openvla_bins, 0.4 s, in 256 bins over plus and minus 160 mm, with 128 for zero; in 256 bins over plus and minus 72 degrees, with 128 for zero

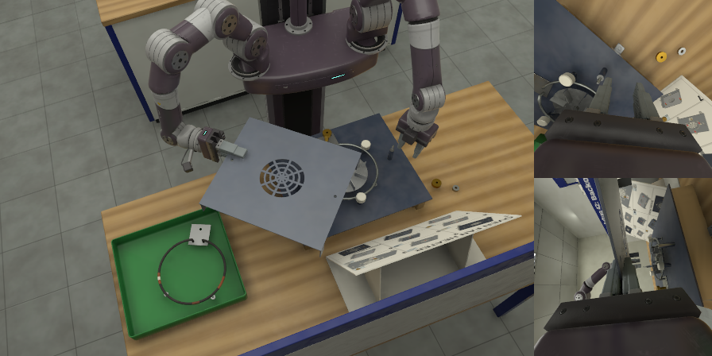R -69 -64 1275, 90 31 -29, 9 53 84, 8. L 408 -86 1315, 6 50 86, 76 54 -37, 40. Base. Camera 1277, -7 -51 -86

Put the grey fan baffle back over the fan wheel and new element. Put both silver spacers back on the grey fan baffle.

201 126 122 125 107 95 0 173 149 118 124 101 82 108 128 128 128
